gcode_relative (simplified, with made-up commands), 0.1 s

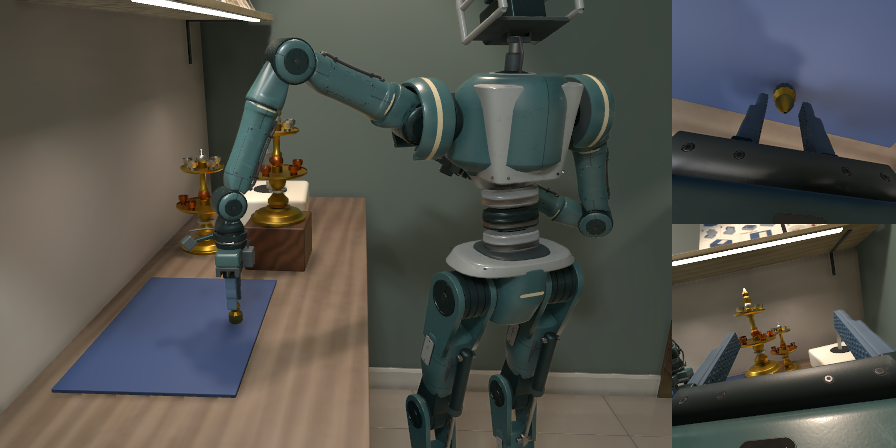R 305 75 306, 46 81 38, 87 -50 1, 110. L 19 646 62, 1 0 -100, 95 -32 0, 38. Base. Camera -1060 800 577, 90 -32 -31, -33 -94 0

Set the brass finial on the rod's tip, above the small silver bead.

T2 G91 G1 X0.3 Y-0.1 Z-0.5
